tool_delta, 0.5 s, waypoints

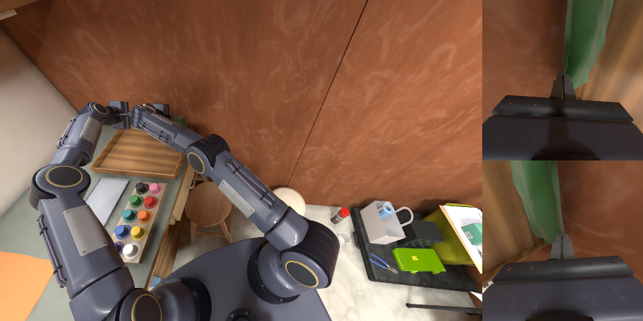R -317 536 652, 8 63 77, 7 -78 62, 2. L -492 536 669, 8 62 78, -6 78 -62, 2. Base. Camera 674, 0 80 60, 100 0 0

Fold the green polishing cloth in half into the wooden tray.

R500500503498500500499 L500499503502500500499
